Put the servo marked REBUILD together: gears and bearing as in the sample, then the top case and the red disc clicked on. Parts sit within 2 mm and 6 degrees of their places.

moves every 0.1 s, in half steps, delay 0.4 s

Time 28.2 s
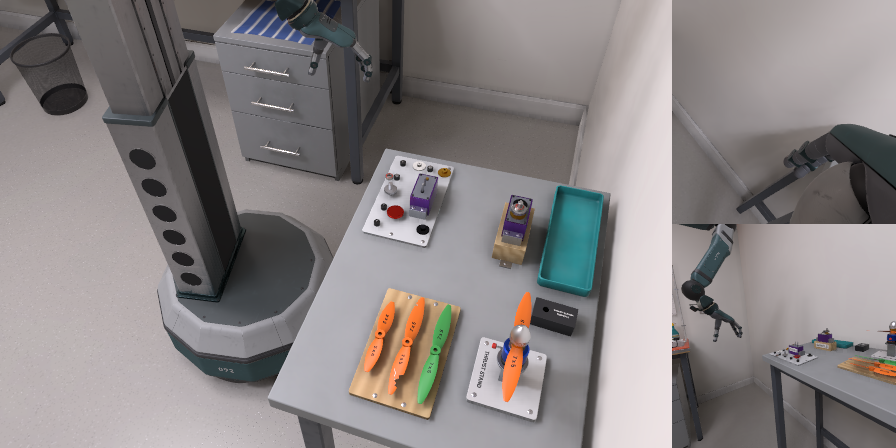C548 R492684520500600501598500482096t515488623i521606624m504606625e504554514

hold
Rm500498500
Ri498500500m500481499
Ri496500500m500456485
Ri495500500m501444462
Ri496500500m502456455
Rm502480467
Rm501495485
Rm501498493
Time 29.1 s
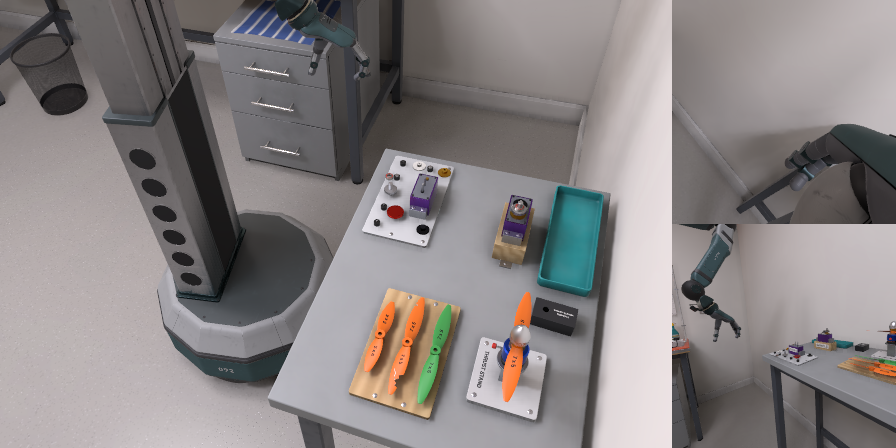C548 R492684520500600500598500482082t515488623i518606624m504564612e504554514

Rm500499495
B500500498
B500500492
B500500482
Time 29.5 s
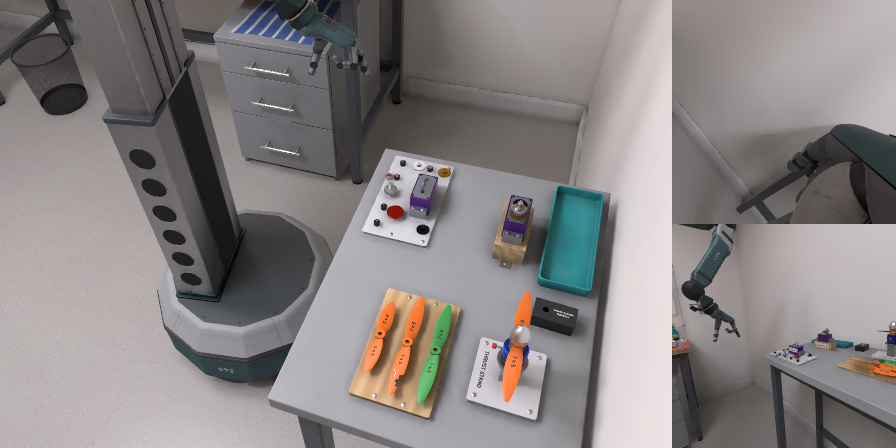C548 R492684520500600500598500482072t515488623i516605624m506544578e504554514

B500500472
B500500464
B500500457
R499500499 B500500449
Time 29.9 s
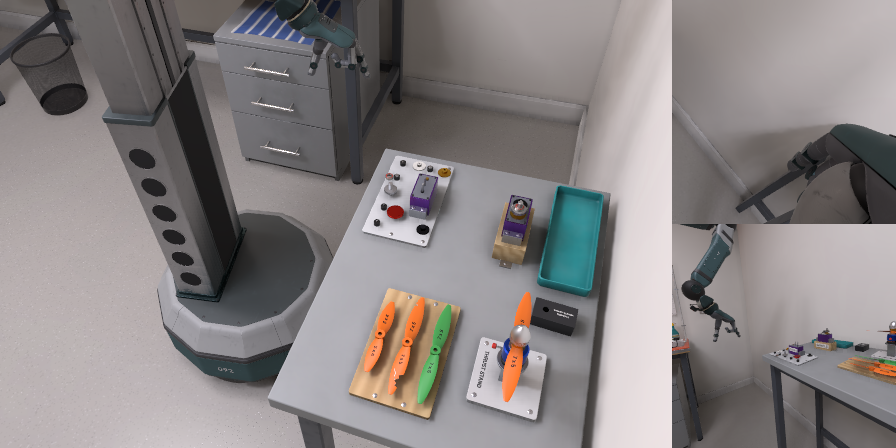C548 R491684519500600500598500481071t515488623i516605624m506543574e504554513

B500500442
B500500435
B500500429
B500500424
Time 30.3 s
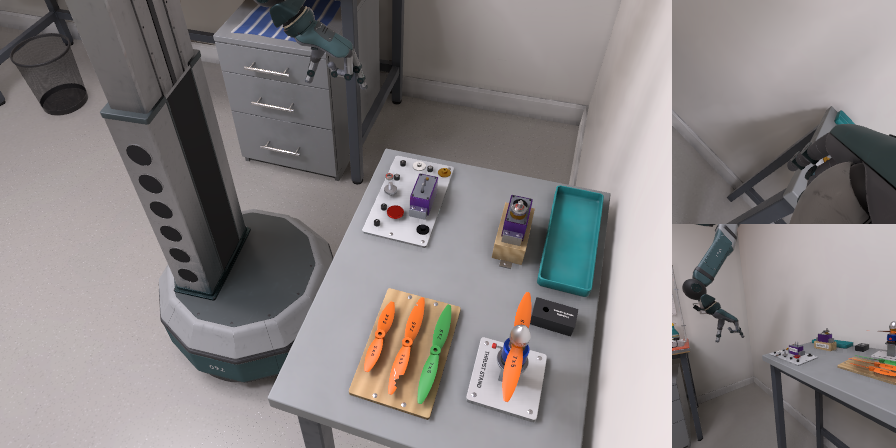C548 R489684509500600500595500468071t515488623i516605624m506543574e501554501

B500500421
B500500417
B500500415
B500500414
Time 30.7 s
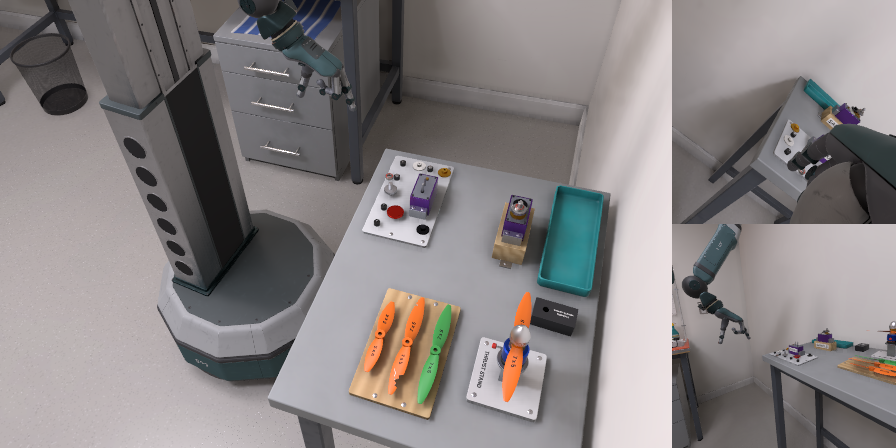C548 R483684493500600500587500450071t515488623i516605624m506543574e493554483

R499500499 B500500414
B500500414
B500500416
B500500418
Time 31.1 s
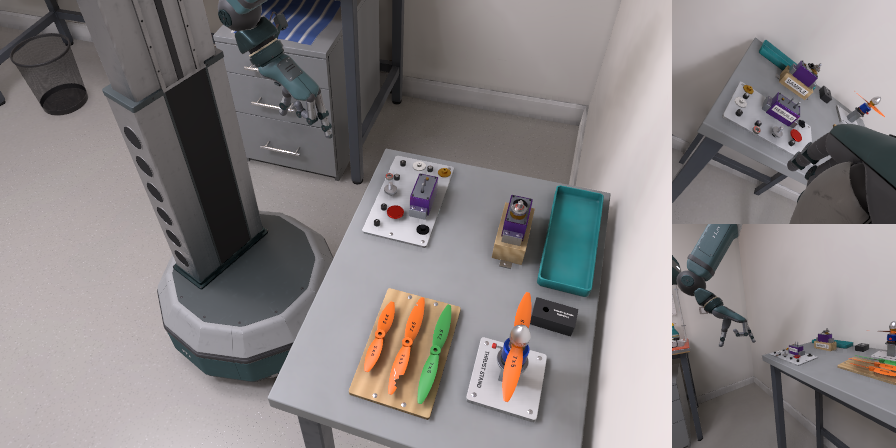C548 R472684476500600500572500431071t515488623i516605624m506543574e479554464

B500500422
B500500426
B500500431
B500500436
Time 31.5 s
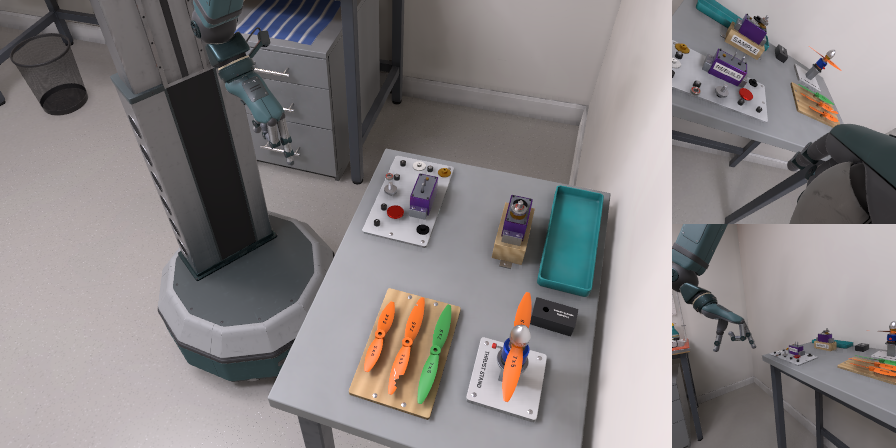C548 R456684462500600500553500415071t515488623i516605624m506543574e460554449

R500500500 B500500444
B500500451
B500500459
B500500467
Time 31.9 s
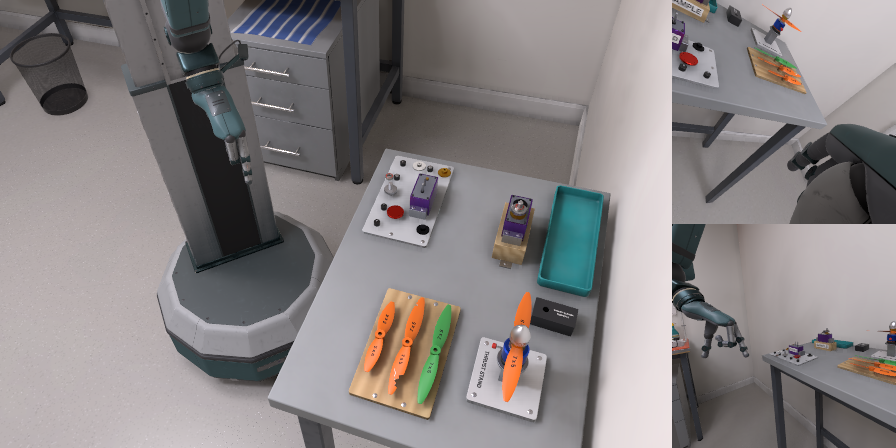C548 R441684454500600500535500406071t515488623i516605624m506543574e442554440

B500500476
B500500485
R503500500
B507500499
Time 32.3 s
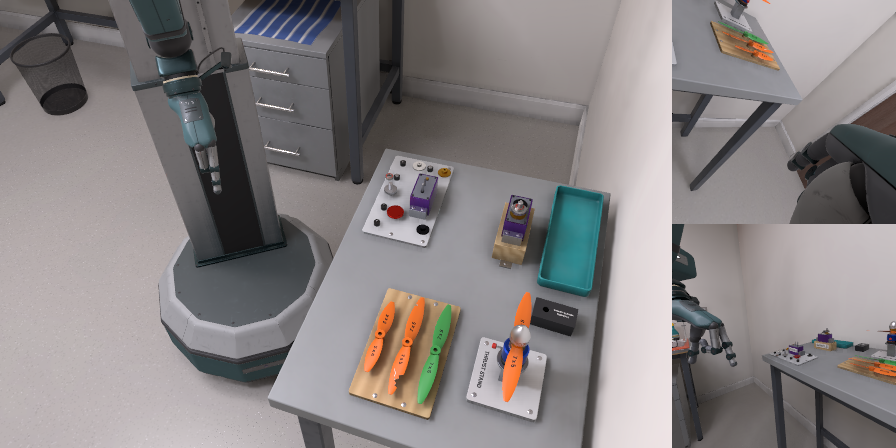C548 R432684451500600500524500403071t515488623i516605624m506543574e433554437

B520500500
R500500497 B535500500
B547500499
B556500499
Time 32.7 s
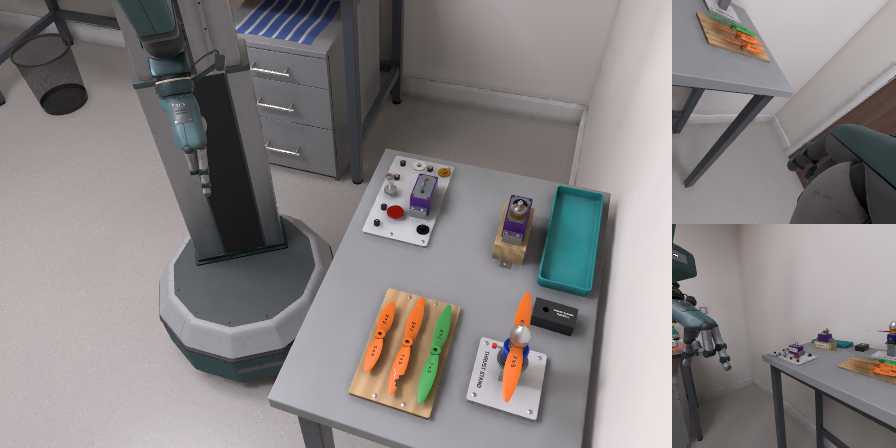C548 R430684450501600500520500402071t515488623i516605624m506543574e429554436

B561500498
B563500498
B562500498
B558500499
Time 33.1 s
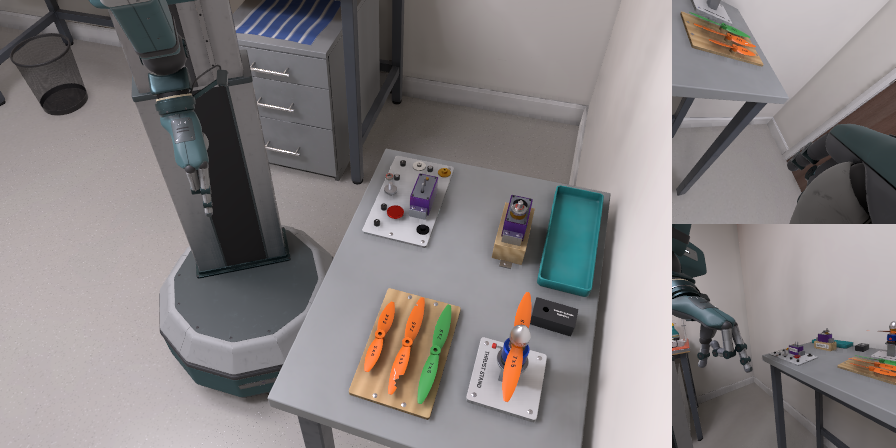C548 R433684435501600500520500402071t515488623i516605624m506543574e431554424

B549500499
B537500499
B523500499
B510500500
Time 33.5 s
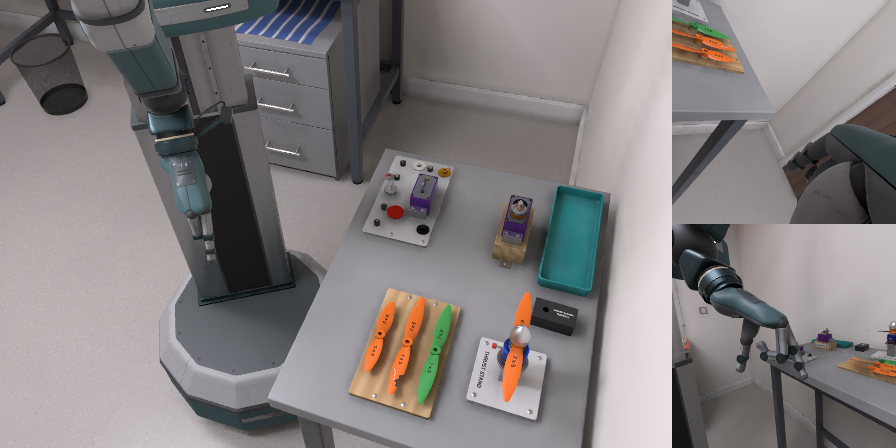C548 R438685406501600500520500402071t515488623i516605624m506543574e437554393

hold
hold
hold
hold
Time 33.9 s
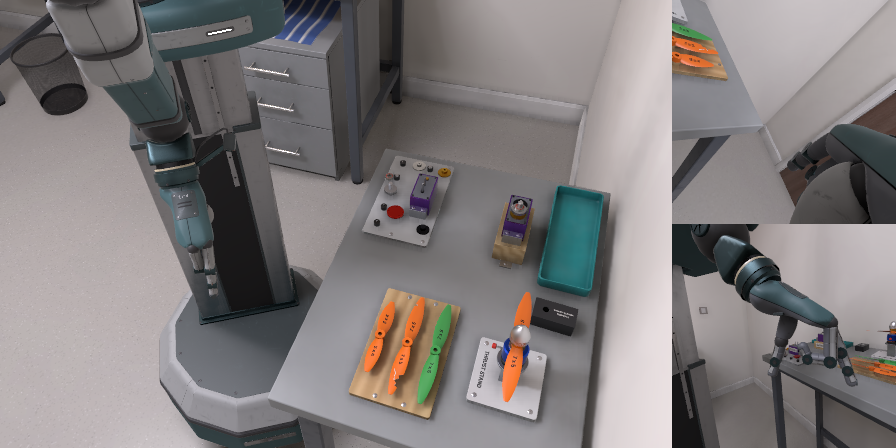C548 R440685395501600500519500402071t515488623i516605624m506543574e439554382

R504496502508498503500t500507501i500488501
R508490506517494504500t500512501i500483499
R515488511524492505500t500513501i500485497
R521492514529488508500t500511498i500486486
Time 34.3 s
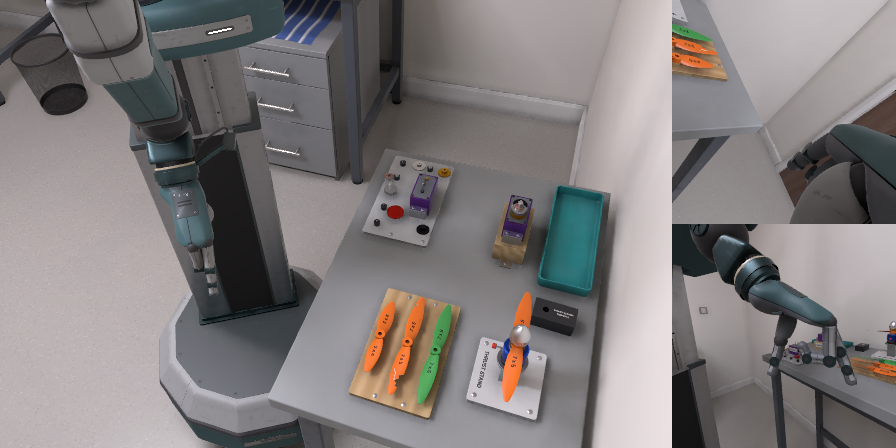C548 R440684396501600500520500402071t515488623i516605624m506543574e439554382

R530492521532480511500t500511492i500488484
R545492532533470513500t500513484i500489487
R563490545526456514500t500511484i501490494
R578492556516444512500t501511489i501495499
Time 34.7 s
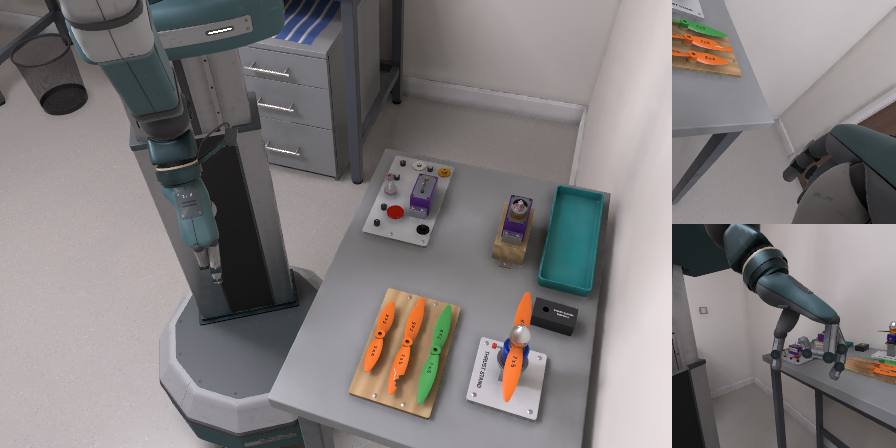C548 R442683398496599515525516404048t515501624i516586621m506543574e442544386

R584494562508438509500t501511495i501495500
R584496562500438506500t500505499i501495498m500500499
R582496563494438500500t500502500i500498500m500501500
R581498562489436497500t500501500
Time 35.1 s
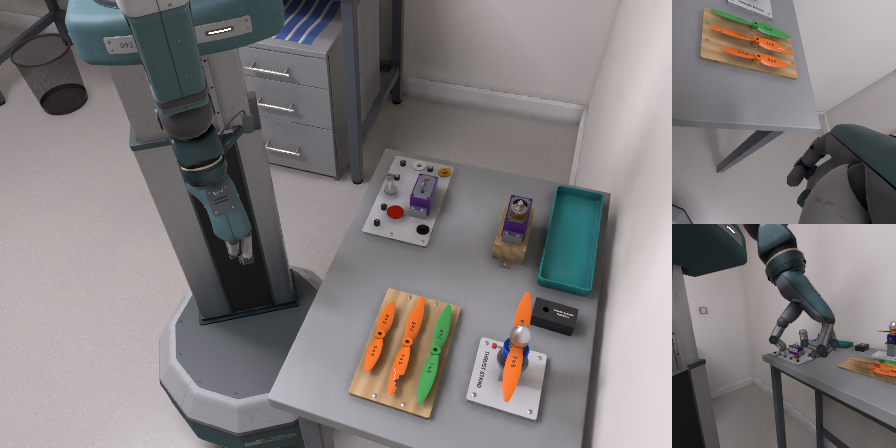C548 R453681407479593529548535420026t516516608i517572608m506543574e456535396

R582500563485436492500
R578500562484440488500t500502499i500498499
R557498548485458487500t501510497i502489496m500500497
R527498527491480490500t501501500i500501500m500499500
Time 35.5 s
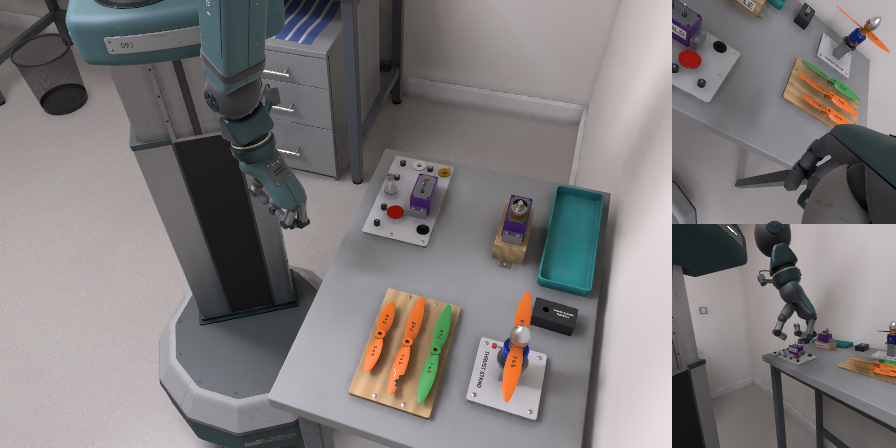C548 R469680419467593514578535448019t516522607i517569607m506544574e475534410

Ri499503501m500500501
Rt500496501i499506502m500500502
hold
hold
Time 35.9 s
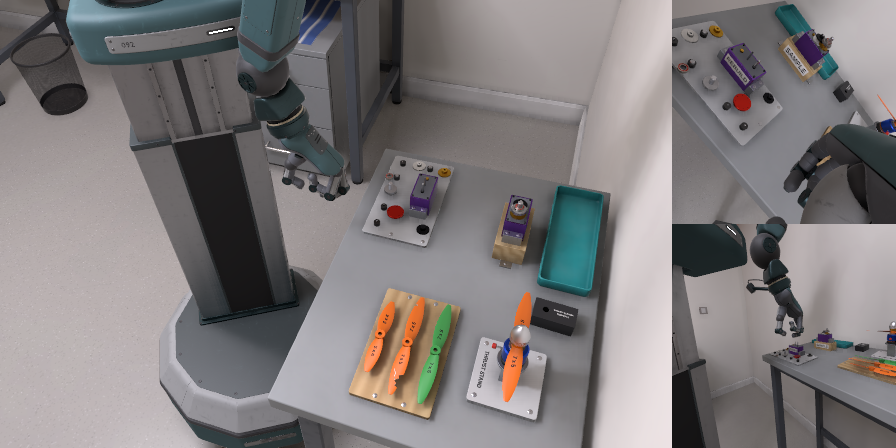C548 R480680426472596495592526471012t517527605i518564606m506544573e484536421

hold
B500500507
B500500519
B500500534
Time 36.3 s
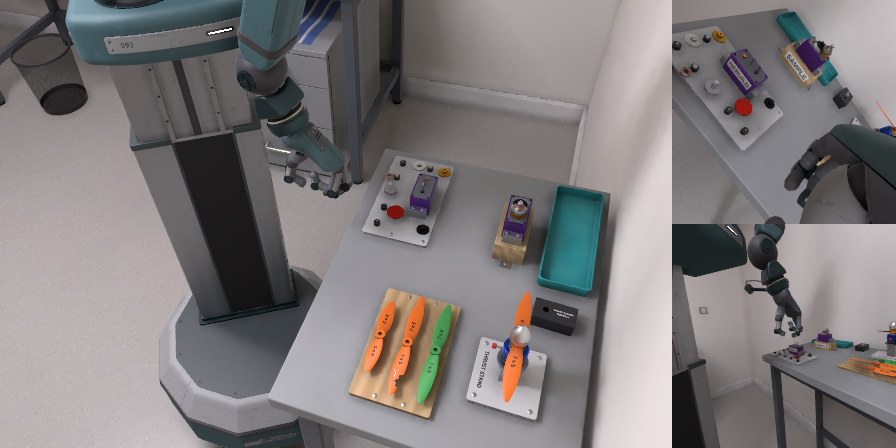C548 R480680427473596495593524471017t517524606i517569607m506544574e486537422

R501500501 B500500546
B500500558
B500500566
R500500500500500500500 B500500573
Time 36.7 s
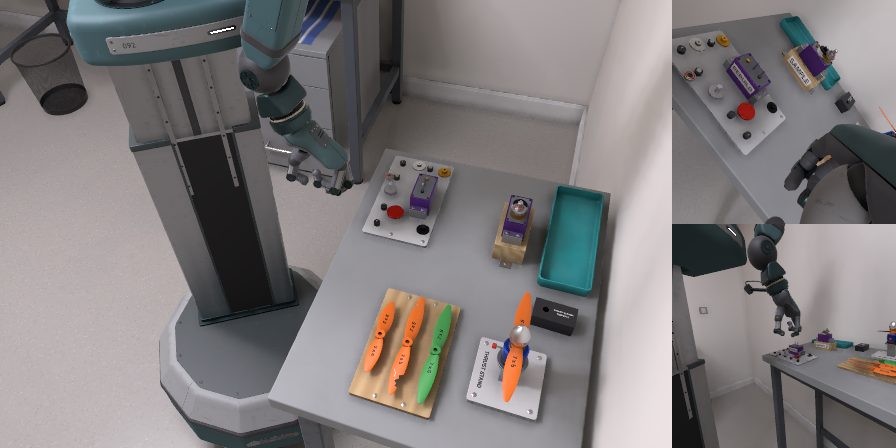C548 R483680430474596493594524476017t517524606i517569607m506544574e488537426

B500500577
B500500579
B500500578
B500500573
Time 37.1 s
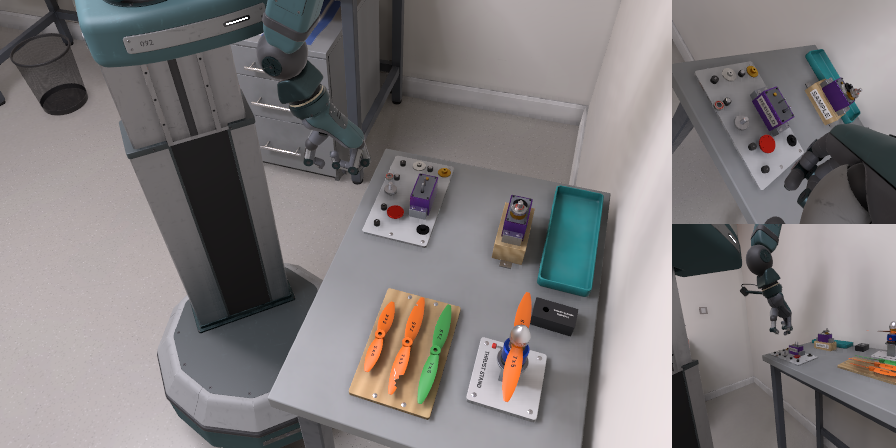C548 R489680440475596489597524491017t517524606i517569607m506544574e495537435

B500500567
B500500558
B500500548
B500500535
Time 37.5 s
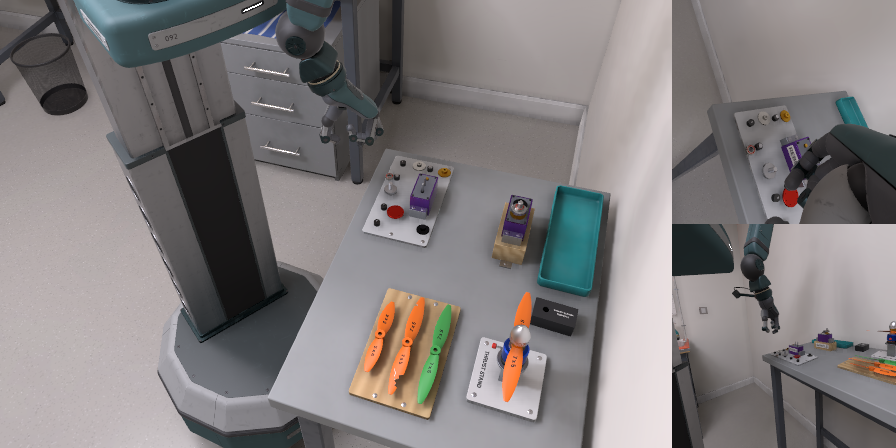C548 R496680459478596483596524515017t517524606i517569607m506544574e503537457

B500500521
R499500499
hold
hold
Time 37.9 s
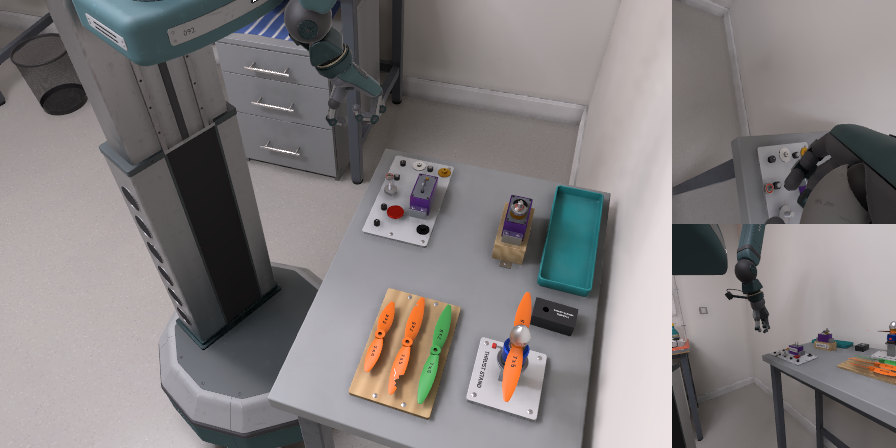C548 R498680469481596481593524528017t517524606i517569607m506544574e505537467

R500500500
hold
hold
R512500492499500496500
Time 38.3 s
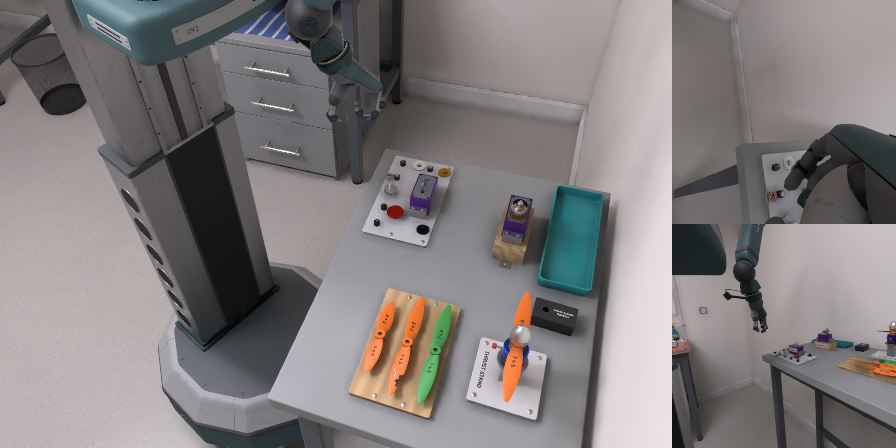C548 R498680471481596480592524530017t517524606i517569607m506544574e505537471

R526500484497500494500
R536500478496498490500
R541498474492496485500
R548498470490492480500
R553500466487490477500
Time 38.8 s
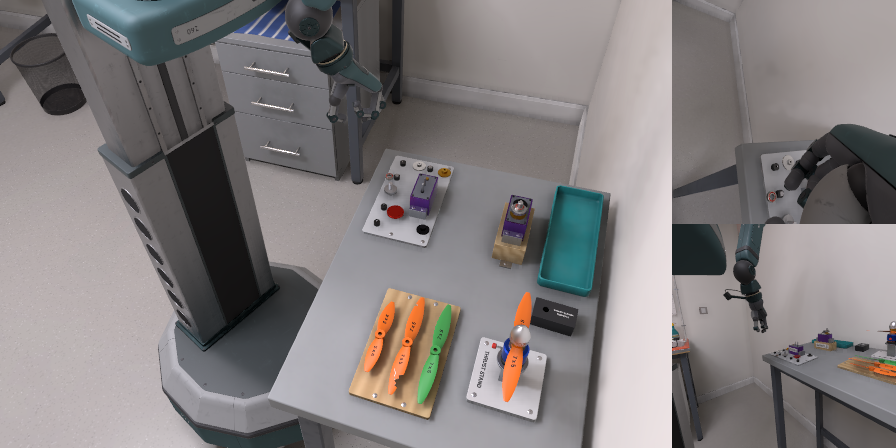C548 R500680470483596480593523530017t517524606i517569607m506544574e505537469

R553500466484488474500
R554500467484488474500
R547500471485490478500
R541500474488494481500
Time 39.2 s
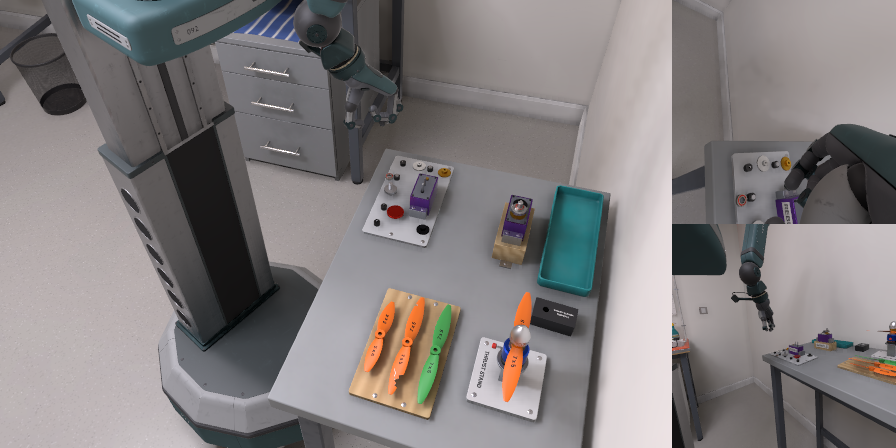C548 R509680465495596474594514532017t517524606i517569607m506544574e506539464

R535500476491496487500
R531500480493498490500
R519500488
hold
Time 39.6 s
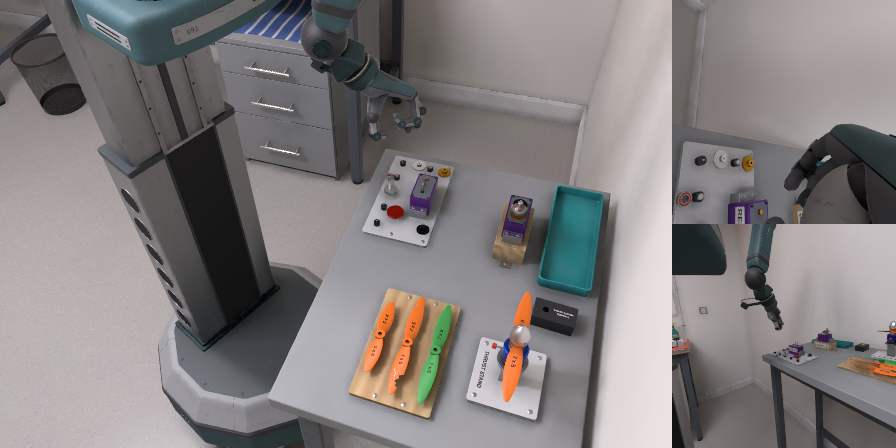C548 R519680459511593465592503538017t517524606i517569607m506544574e508542461

hold
hold
R502496511500498500500
R506492524503494500500
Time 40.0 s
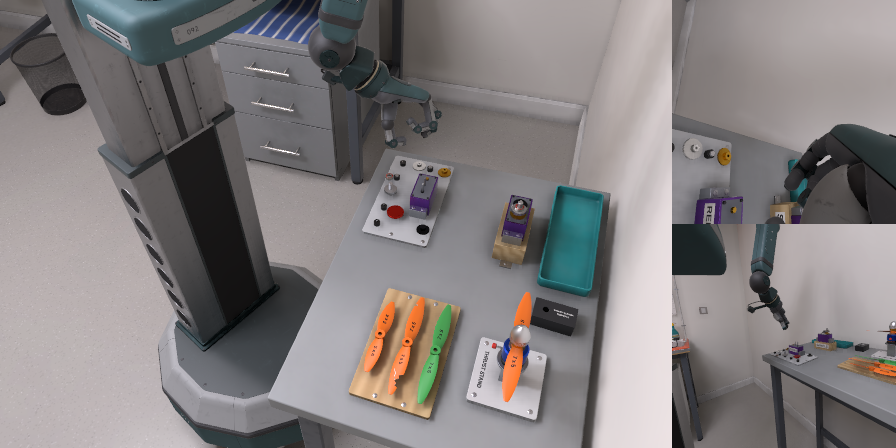C548 R526680454519590461592498540017t517524606i517569607m506544574e509544458

R511494539504494502500
R515502549507494505500
R519528553511496506500
R517554552514502506500
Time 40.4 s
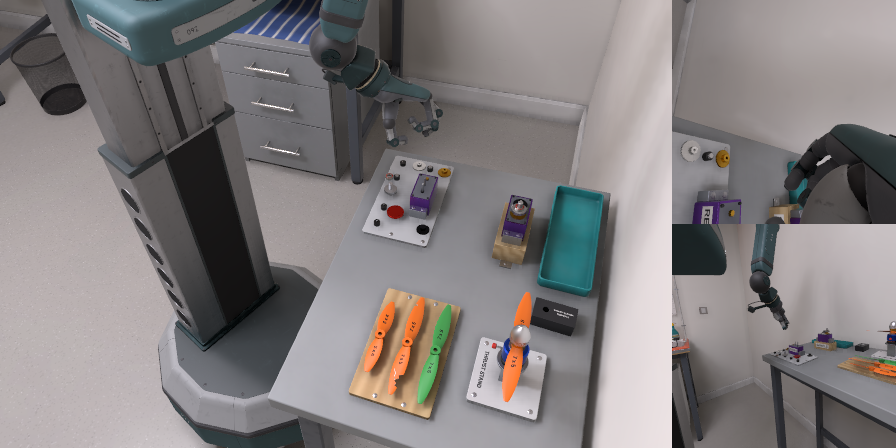C548 R527679457519590462591498541017t517524606i517569607m506544574e508544460

R512578537517508506500
R506586522515514505500
R500578508513514505500
R498564504508510503500
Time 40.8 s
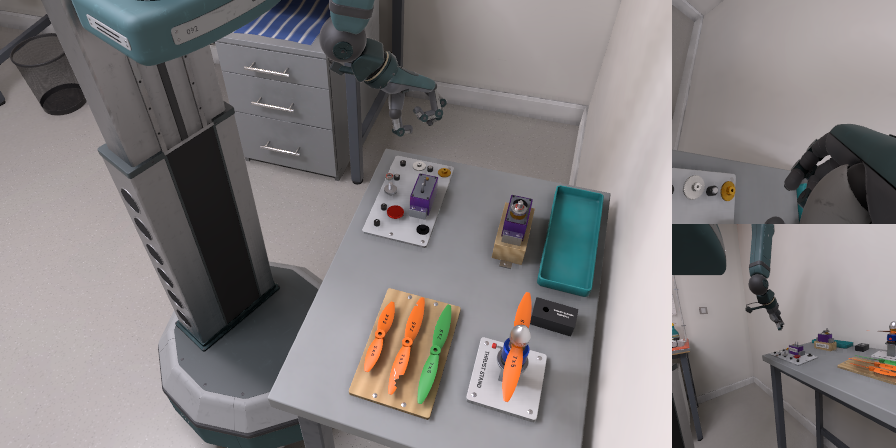C548 R530684467517594469590498543017t517524606i517569607m506544574e510547468

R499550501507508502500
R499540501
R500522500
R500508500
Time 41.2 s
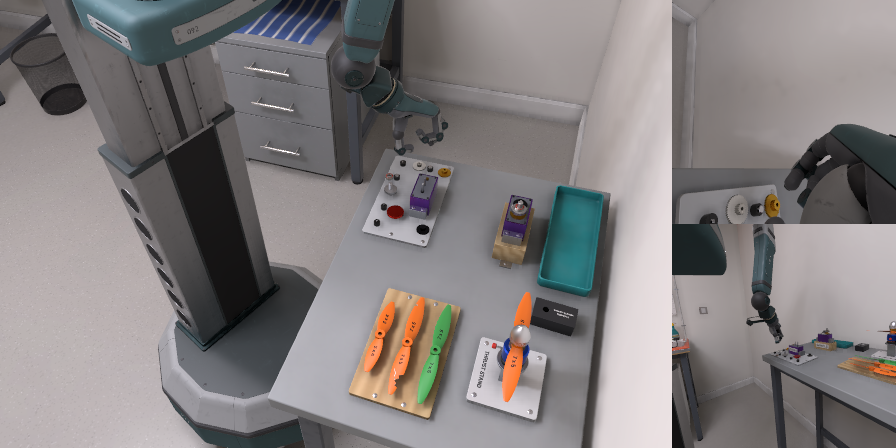C548 R530699470511596476593498536017t517524606i517569607m506544574e513559469

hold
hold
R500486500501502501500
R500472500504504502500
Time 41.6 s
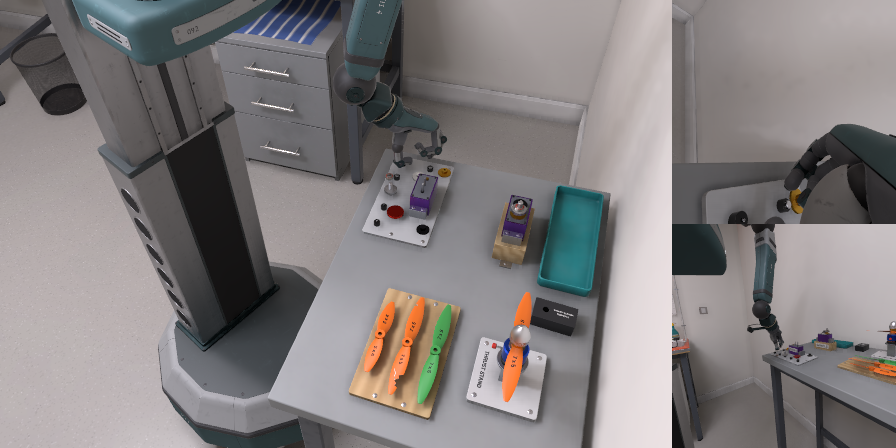C548 R530706470510597478594498533017t517524606i517569607m506544574e515568469

R499462499504508502500
R497458500507510502500
R496452501511514503500
R493448501511514503500
R487454504511514503500
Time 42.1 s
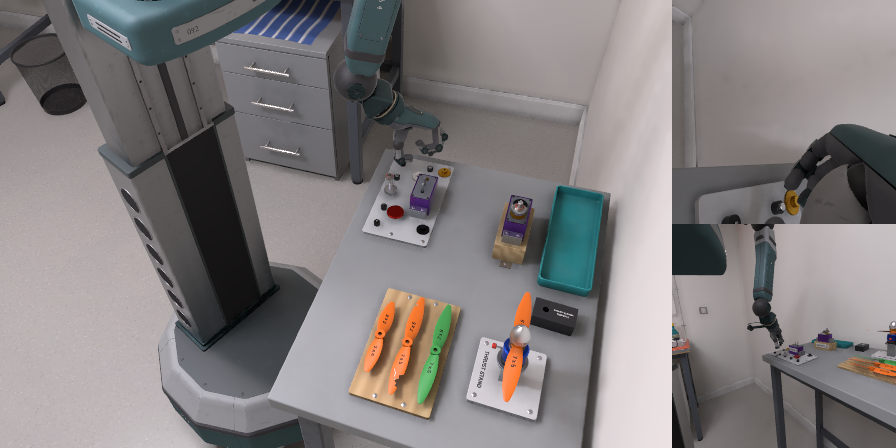C548 R530702470509597479595498531017t517524606i517569607m506544574e514563469

R481466506508510503500
R477482507507506502500
R477496507504504502500
R484502506
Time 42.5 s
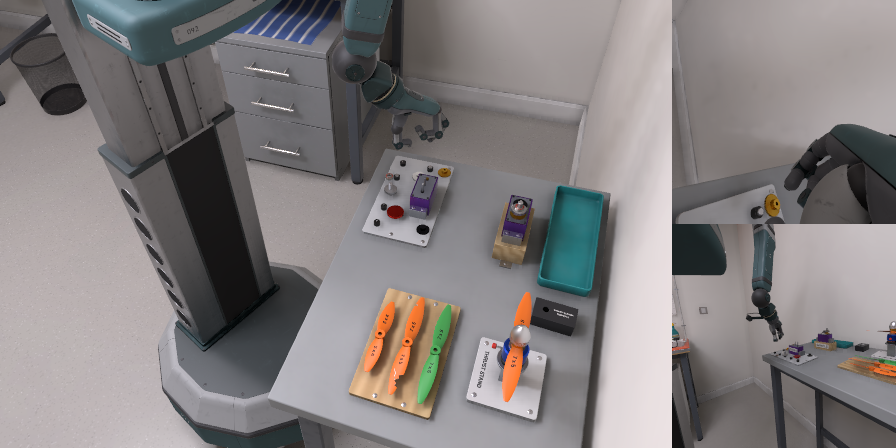C548 R529694470506599484597498523017t517524606i517569607m506544574e512555469

hold
hold
hold
R495496491t498489503i498512504
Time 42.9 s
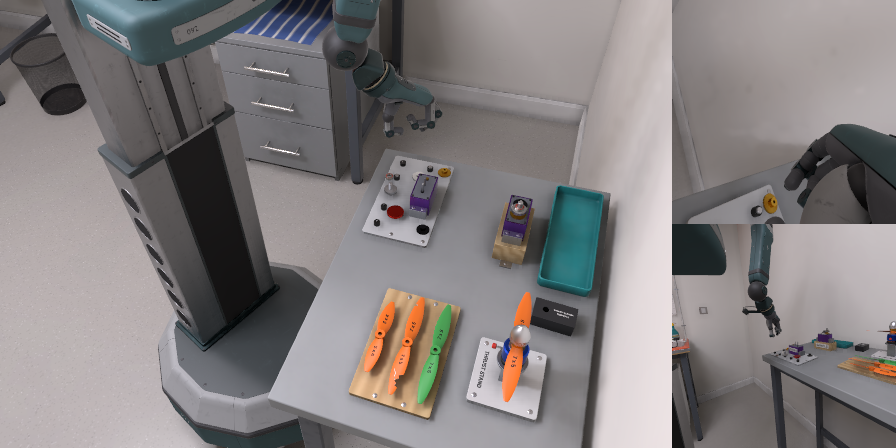C548 R525689472503599490598498517017t517524606i517569607m506544574e511550470

R487494482497502500500t499485512i498520516
R479494474496502501500t499477517i499529517
R472500466494502503500t499473513i500526510
R468510459493502504500t500478506
R467522457491500505500
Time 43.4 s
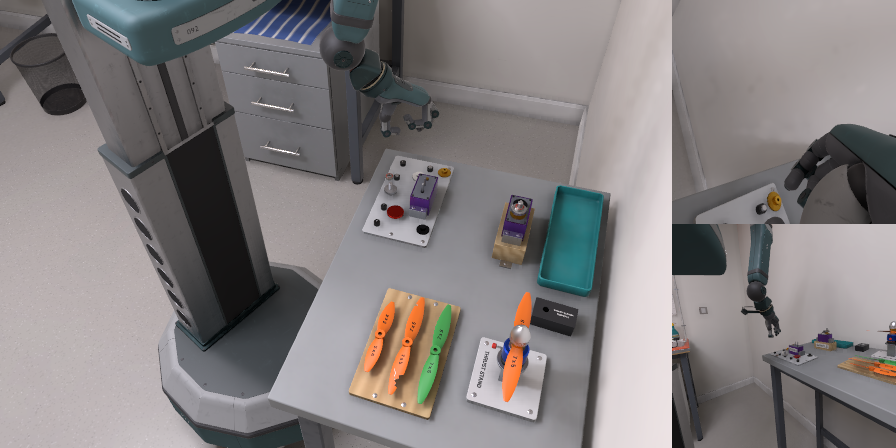C548 R524689472503599489598499517020t517523607i517571608m506544574e511550469

R473534468491498505500t500495499
R484540479493496504500
R493540490494496503500
R497534494496496501500
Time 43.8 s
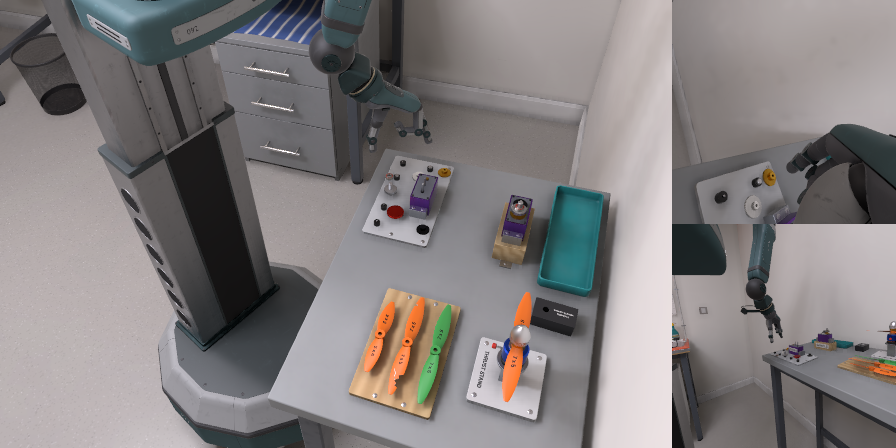C548 R518690464501599485599501516069t516491624i515605624m506544574e512552462

R499520499
hold
R500500500
hold
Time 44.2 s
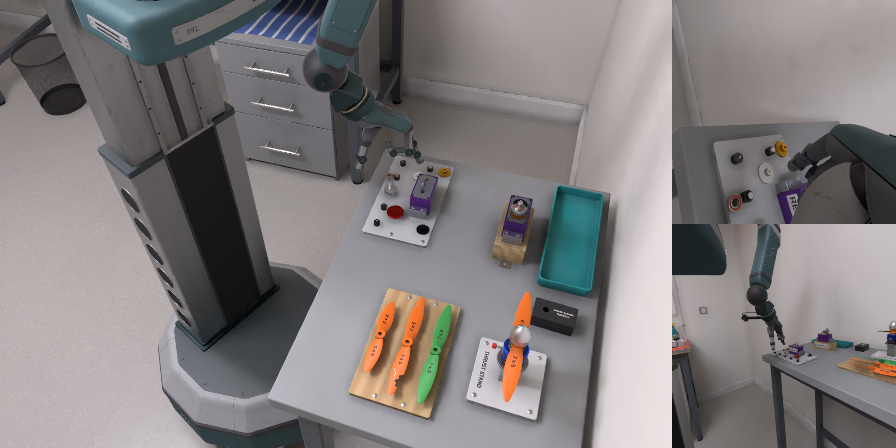C548 R515698460499598480598505518071t516488623i515605624m506544574e513561460

hold
hold
R500500500
hold
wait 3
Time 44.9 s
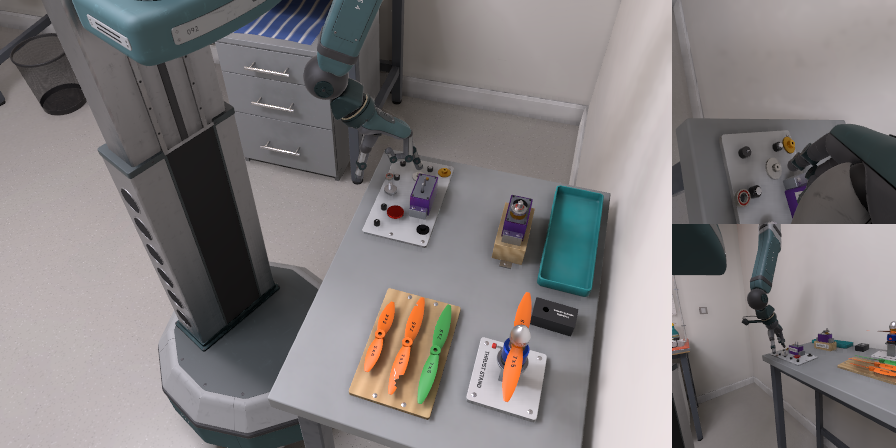C548 R514700460499598480598505519071t516488623i515605624m506544574e514562459

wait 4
R500502500
R500512500
R499520501
R499522501
R499516501500498500500
R501510507500496500500
R502504514500494500500
R503500519500494500500
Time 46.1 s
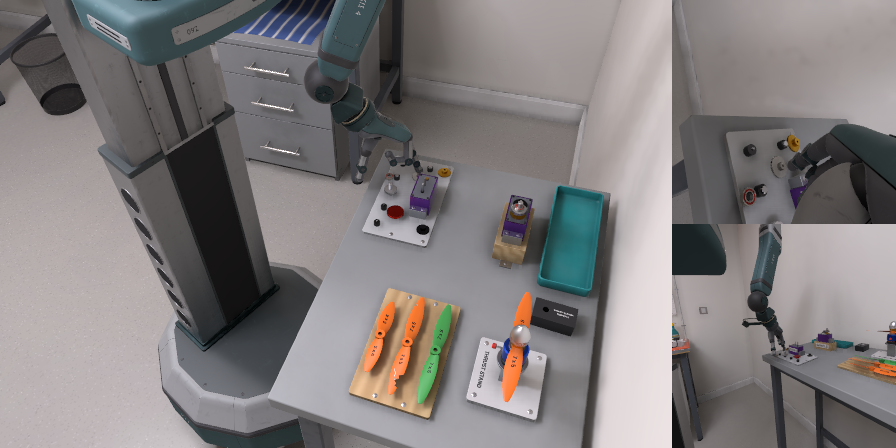C548 R514702460499598480598505519071t516488623i515605624m506544574e514564460

R505500520500494500500
R505500520500494500500
R502500520500494500500
R501500513
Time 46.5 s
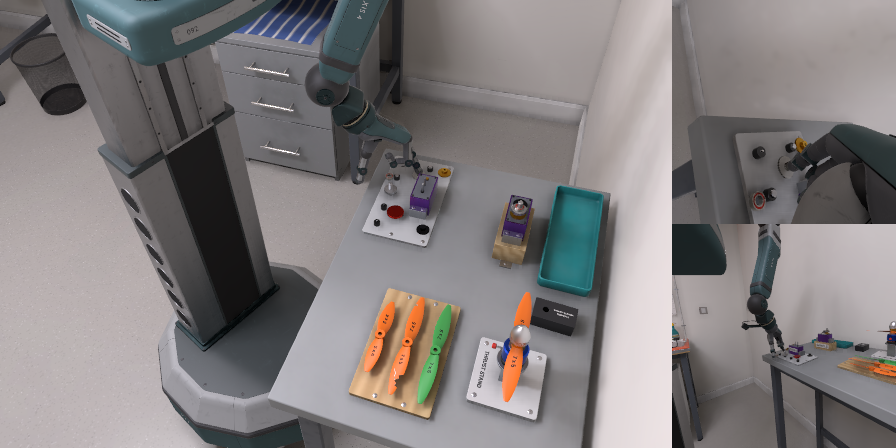C548 R515704463500598479597505522072t516488623i515605624m506544574e515566462

hold
R500494500
R500486500i501501500
R500478500
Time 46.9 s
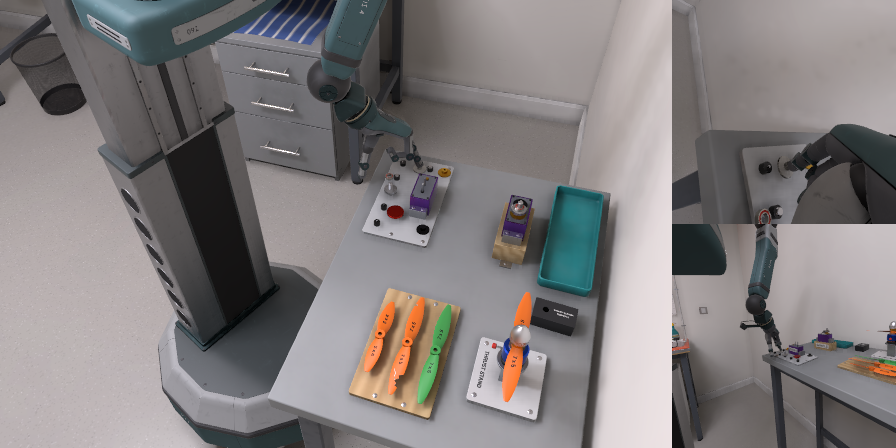C548 R516704466501598479597504526072t516488623i515605624m506544574e515566465

R500476500
R500484500
hold
hold
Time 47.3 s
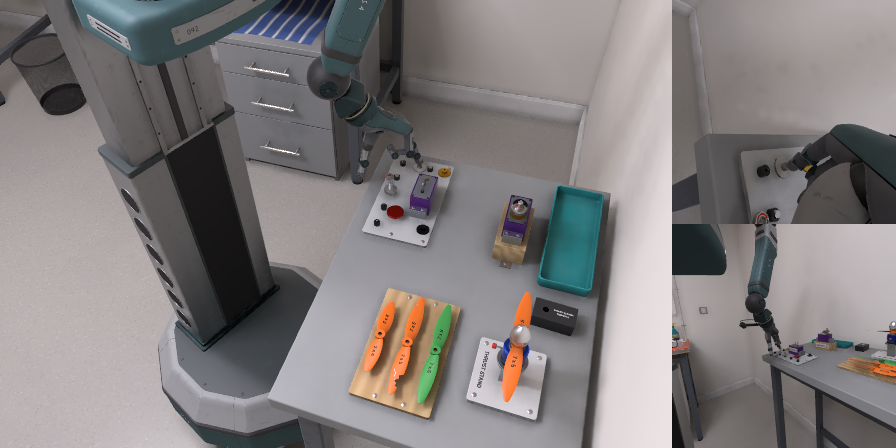C548 R516702466501598480597505526072t516488623i516606624m506544574e514565465

hold
Ri499500500
hold
hold
hold
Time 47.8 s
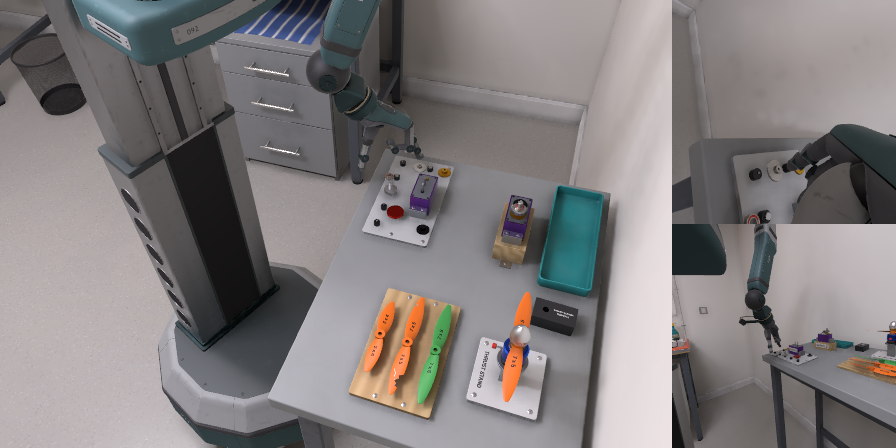C548 R516700466501598480597505526072t516488623i515606624m506544574e514561466

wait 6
R508496503500498500500t500515502i500490502
R518492505t500517499i500489502
R529494506499496499500t499516497i500487501
R534498507499496496500t499512490i500489494
R536500507499494493500t500512484i500490490
R538502509499494493500t501511486i501488482
R535508509499496493500t501511491i501490487
